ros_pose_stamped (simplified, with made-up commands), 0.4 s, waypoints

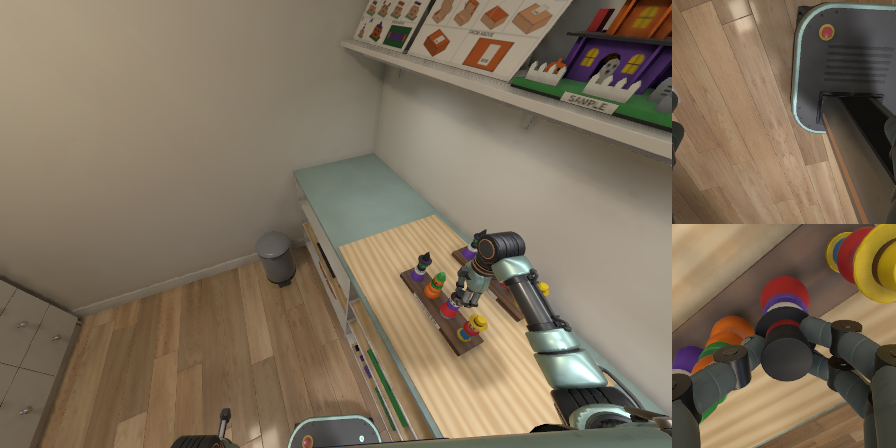R 442 -406 966, 0 0 -100, -97 24 0, 19, tips 0 -19 145, 12 18 147, -12 17 146. L 125 249 806, 0 0 -100, -1 -100 0, 126, tips 0 75 145, 12 -74 147, -12 -74 147. Base. Camera 133 -5 1614, 70 -4 -71, -5 -100 0
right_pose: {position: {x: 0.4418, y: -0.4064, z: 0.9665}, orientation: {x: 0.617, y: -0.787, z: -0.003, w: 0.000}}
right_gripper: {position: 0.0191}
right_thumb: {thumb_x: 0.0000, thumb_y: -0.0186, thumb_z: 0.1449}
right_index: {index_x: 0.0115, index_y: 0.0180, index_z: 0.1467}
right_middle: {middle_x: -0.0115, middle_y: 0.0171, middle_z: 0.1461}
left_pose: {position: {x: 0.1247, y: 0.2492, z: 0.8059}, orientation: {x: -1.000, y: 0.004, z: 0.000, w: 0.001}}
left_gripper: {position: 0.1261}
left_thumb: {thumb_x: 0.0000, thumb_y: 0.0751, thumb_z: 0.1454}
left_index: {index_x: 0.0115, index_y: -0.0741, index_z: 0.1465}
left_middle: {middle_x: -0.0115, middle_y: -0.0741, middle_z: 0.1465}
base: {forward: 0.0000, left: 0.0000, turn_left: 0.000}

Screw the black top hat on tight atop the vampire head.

right_pose: {position: {x: 0.4406, y: -0.4076, z: 0.9664}, orientation: {x: 0.220, y: -0.976, z: 0.000, w: -0.002}}
right_gripper: {position: 0.0041}
right_thumb: {thumb_x: 0.0000, thumb_y: -0.0056, thumb_z: 0.1399}
right_index: {index_x: 0.0115, index_y: 0.0070, index_z: 0.1427}
right_middle: {middle_x: -0.0115, middle_y: 0.0091, middle_z: 0.1431}
left_pose: {position: {x: 0.1243, y: 0.2492, z: 0.8060}, orientation: {x: -1.000, y: 0.000, z: 0.001, w: 0.001}}
base: {forward: -0.0003, left: -0.0006, turn_left: 0.001}
